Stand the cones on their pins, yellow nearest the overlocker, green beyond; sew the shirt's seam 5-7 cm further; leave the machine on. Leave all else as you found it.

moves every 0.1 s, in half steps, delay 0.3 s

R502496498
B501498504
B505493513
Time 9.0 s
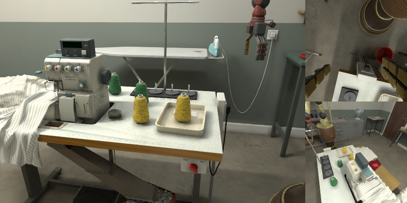C522 R633562561501600500510499400132e690418516

B511485526
B518477539
B523471551
B528466561
B532461569
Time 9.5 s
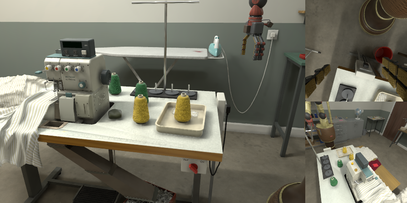C522 R625562559501600500516500401132e683418518

R504496499 B535458575
B537456579
B538456581
B537456580
B535458576
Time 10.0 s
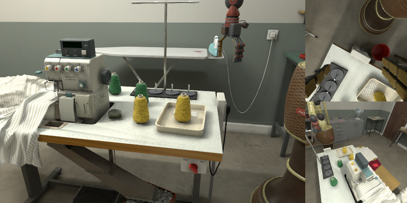C522 R591562547501600500540499408132e658418522

B532461570
B529465563
B524470553
B518477541
B512484528
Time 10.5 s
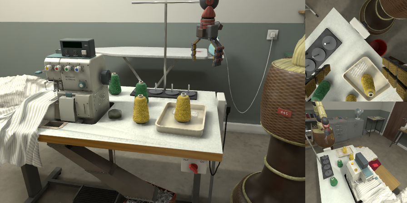C522 R559562526501600500562499422132e632417518

B507491515
hold
hold
R498498498498500502484 B500500500
R477506491495504507500
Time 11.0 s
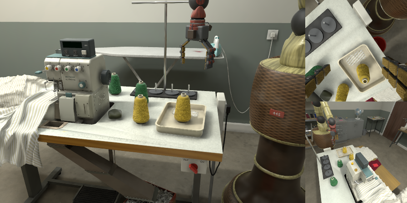C522 R550562517501600500569499428132e623417516

R453516481490508512500
R429526470484510518500
R416530464479512525500
R409530460478514527500
R407530459478516529500
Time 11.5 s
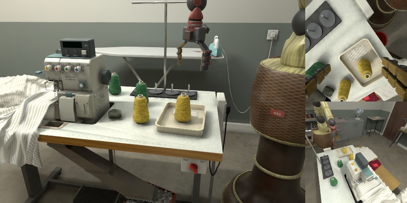C522 R541565513494600494566500425125e618420516

R405530459478516531500
R405530459478516531500
R407530461480514531500
R412528464482514531500
R429522470486512526500
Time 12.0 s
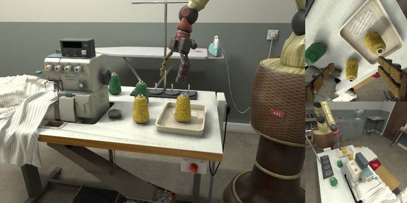C522 R514575502466591478554499416116e607431517

R450512477491510522500
R474504488494504513500
hold
R502494500498500502500
hold
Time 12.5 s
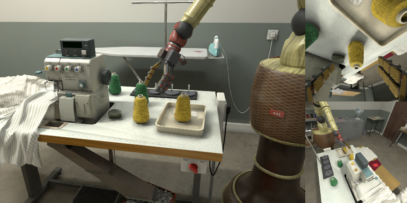C522 R500581496450583473547500412116e605445515

R500500498500500502460
R486522488500500500460
R471546480500500500460
R456570472
R449578471500500502460
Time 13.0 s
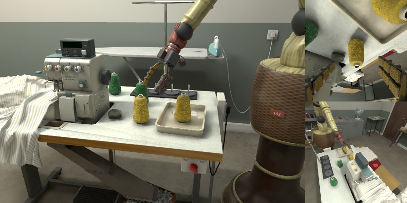C522 R498582495449582473547500412116e604447515

R458568476500500502460
R469546482500500502460
R486520490500500502460
R497504496500500502468
hold
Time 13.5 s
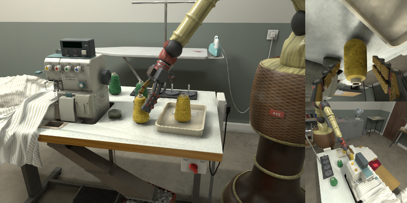C522 R487600489450582473547500412082e591464512

hold
hold
hold
hold
R504490501
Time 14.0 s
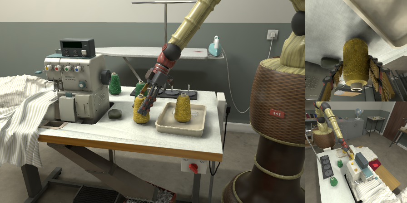C522 R486601488450582473547500412063e591465511

R504468499
R506438497
R505406495
R508390497500502500500
R503380506500506500500
R498384516500508500500
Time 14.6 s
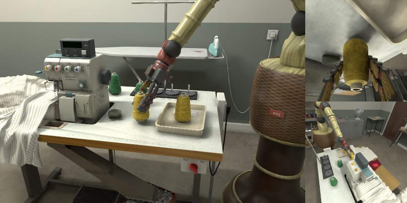C522 R487593488449582473547500412063e594457511

R487390534500514500500
R479402553500522498500
R471428577498530498500
R463458594500536500500
R459490605500538502500
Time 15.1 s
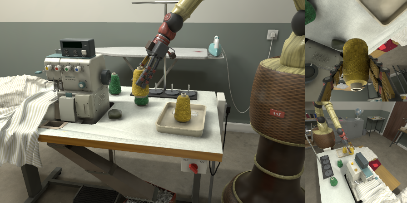C522 R485565493447582477540500408063e599436513

R458506603500538502500
R468518598500536500500
R475518591500534502500
R484518587502534502500
R490516582500532502500
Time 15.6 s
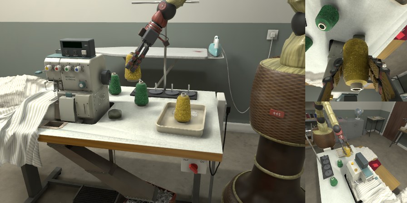C522 R475560517443582494510499400062e593434519

R494516586500532500500
R499520593500536500500
R506522596502538500500
R512522599502540502500
R520522598500540502500
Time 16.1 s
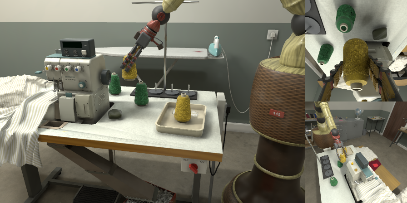C522 R471565538444582510481499402062e588439524

R528522597500542500500
R532522594500542500500
R536522594502540500500
R535522590502538500500
R531518576502534500500
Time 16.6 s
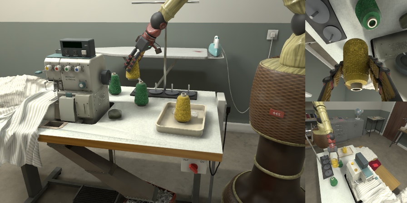C522 R475572563451582529448499414062e587446531

R524514555500526500500
R516506530500514500500
hold
hold
hold
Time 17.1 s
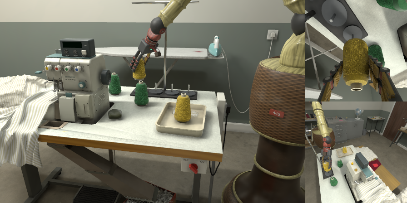C522 R482578583461582542426500432062e586452535

hold
hold
R504494501
R506492501
hold
hold
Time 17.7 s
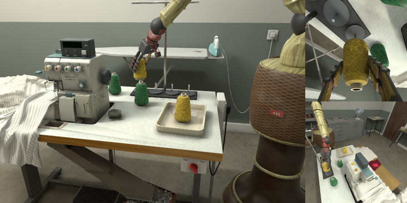C522 R482578583462582542426500433062e586452535

hold
R500520500
R496544501
R498566502
R500566500
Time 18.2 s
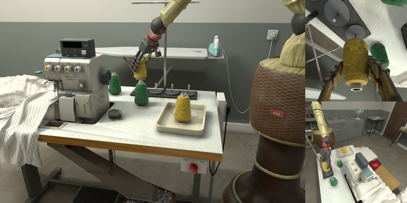C522 R482578583462582542426500433062e586452536

R504554499
R506536499
R504514499
hold
R504496499
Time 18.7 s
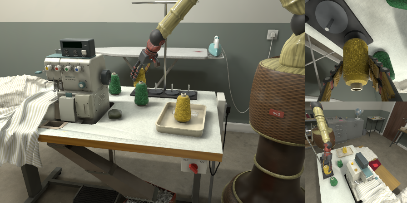C522 R481594583462582542426500433062e581463537

hold
R504498499500500500540
R504496499500500500540
R504494497500500500540
R504494497500500500540
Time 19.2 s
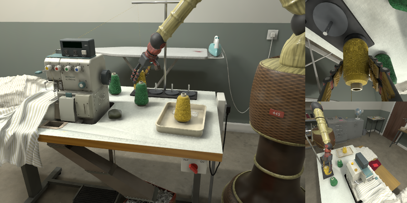C522 R482595583462582542426500433062e581464537

R504494499500500500540
R504494499500500502540
R505490495
R513474480
R521452461
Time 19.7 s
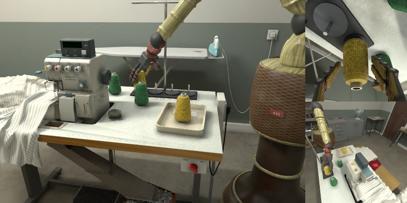C522 R482595583461582542426500433093e581464537

R528430441
R526416430
R508408426500498498500
R483412426500496498500
R450422436500492498500
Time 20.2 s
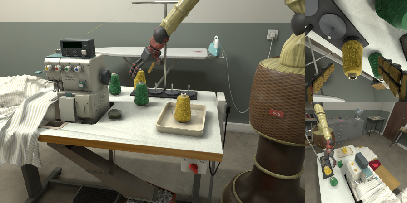C522 R486582572460581542426499432116e588453530

R426440452500488498500
R410474491500486500500
R409510529498484500500
R422542560498484500500
R435550570500486502500
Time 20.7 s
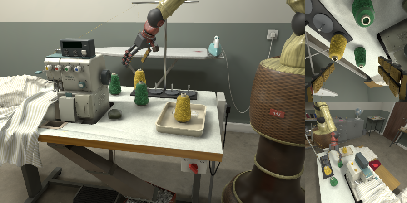C522 R472566559458582540432501427116e586448524

R456548563501490504500
R472534546501492504500
R490516526
hold
R502496502
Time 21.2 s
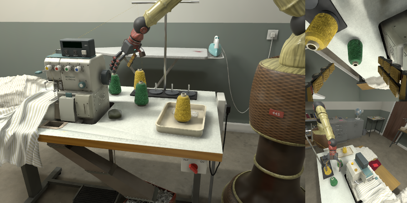C522 R457578573455583534440500420116e575463533

hold
R501502504500500500460
R490522512500500500460
R477548522500502500460
R464574529
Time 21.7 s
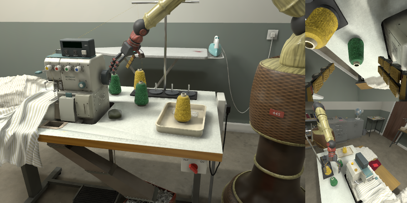C522 R456579575454582534441500420116e574464534

R456582535
R462570530501500504460
R473548522501498504460
R487518510501498504460
R499500504502500502460
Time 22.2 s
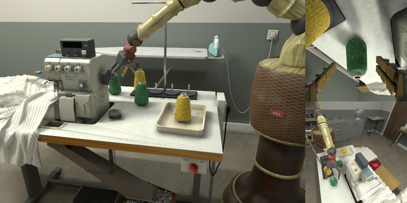C522 R446597582455583534439500420099e566484539

hold
hold
R502498500
hold
hold
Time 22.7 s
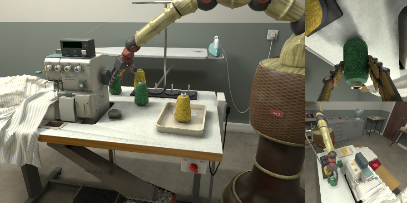C522 R445600583455582535440500420061e564488539

R504494499
R506472497
R507444495
R507406493
R513390490
